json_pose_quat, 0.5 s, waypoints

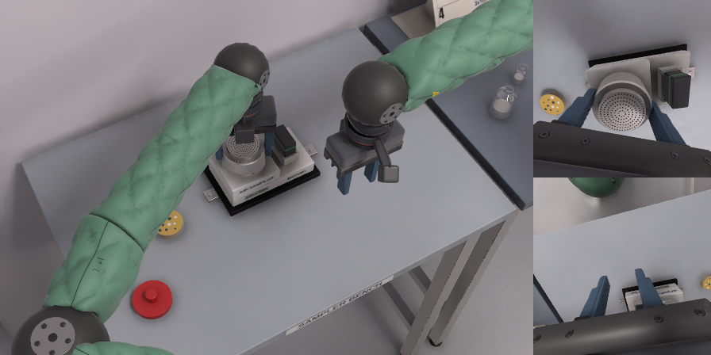R 602 80 192, 0 0 -100, 0 100 0, 40. L 802 179 98, 0 0 -100, -38 -92 0, 78. Camera 116 528 1135, 49 -28 -83, -49 -87 1
{"right": {"position": [0.602, 0.080, 0.192], "rotation": [0.000, 0.002, 1.000, -0.001], "gripper": 0.040}, "left": {"position": [0.802, 0.179, 0.098], "rotation": [0.001, 0.981, -0.196, 0.002], "gripper": 0.078}}

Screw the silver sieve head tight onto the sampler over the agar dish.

{"right": {"position": [0.601, 0.080, 0.192]}, "left": {"position": [0.802, 0.180, 0.099], "rotation": [0.001, 0.977, -0.212, 0.001], "gripper": 0.094}}
